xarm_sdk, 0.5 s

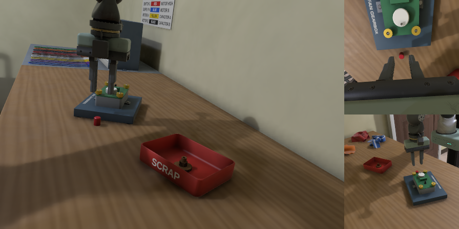R 567 248 88, 0 0 -100, 91 -41 0, 30. Camera 449 -385 256, 42 85 -32, 91 -40 14
arm.set_servo_cartesian([566.6, 248.0, 88.3, 179.8, -0.2, 65.9])
arm.set_gripper_position(235)

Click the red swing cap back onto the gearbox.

arm.set_servo_cartesian([556.6, 229.8, 48.8, 179.8, 0.0, 65.9])
